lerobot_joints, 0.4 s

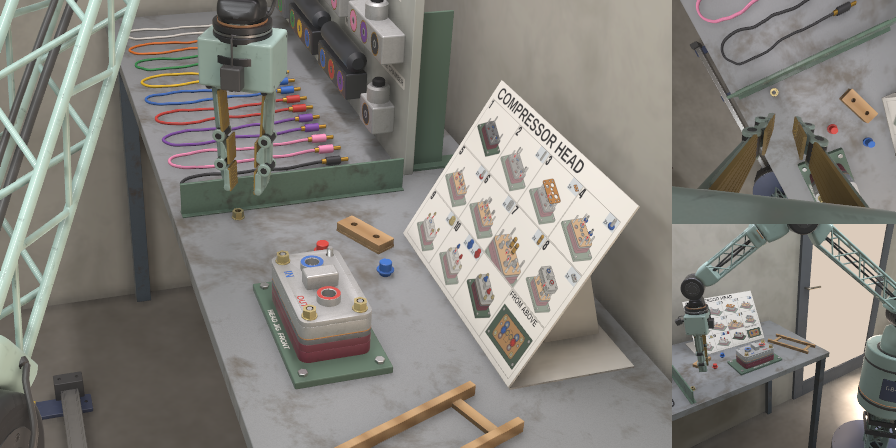R joints 69 49 79 0 53 3, 353 -852 111, -1 1 -100, -95 -30 1, 37. Torso joints 99. Base. Camera -591 392 930, 45 -74 -50, -84 -54 3
{"j1.pos": 69.2, "j2.pos": 48.6, "j3.pos": 79.4, "j4.pos": -0.3, "j5.pos": 52.9, "j6.pos": 3.4, "grip.pos": 21, "t1.pos": 98.7, "forward.pos": 0.0, "left.pos": 0.0, "turn_left.pos": 0.0}

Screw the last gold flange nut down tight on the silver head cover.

{"j1.pos": 67.6, "j2.pos": 54.0, "j3.pos": 71.6, "j4.pos": 0.0, "j5.pos": 54.3, "j6.pos": -24.2, "grip.pos": 21, "t1.pos": 98.7, "forward.pos": -0.1, "left.pos": 0.0, "turn_left.pos": 0.0}
